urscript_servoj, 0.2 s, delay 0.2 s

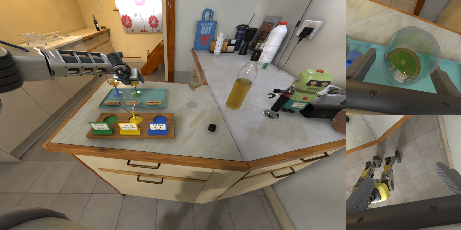R joints 4 136 24 92 -40 109 -161, 311 -347 402, 0 0 -100, 0 -100 0, 110. L joints 102 46 -119 74 -114 41 57, 671 357 93, 69 13 -71, 19 -98 0, 93. Torso joints 479. Base. Head 12 44. Camera 121 17 407, 71 15 -69, 20 -98 0
servoj([0.0673, 2.3751, 0.4162, 1.6009, -0.6930, 1.8954, -2.8060]) # right
rq_move(0) # right
servoj([1.7788, 0.8046, -2.0692, 1.2976, -1.9968, 0.7145, 1.0024]) # left
rq_move(40) # left
set_torso([0.479])
set_base([0.000, 0.000, 0.0000])
set_head([0.2025, 0.7632])

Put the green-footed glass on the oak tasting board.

servoj([1.7784, 0.8045, -2.0687, 1.2972, -1.9976, 0.7141, 1.0026]) # left
rq_move(115) # left
set_base([0.000, 0.000, -0.0002])
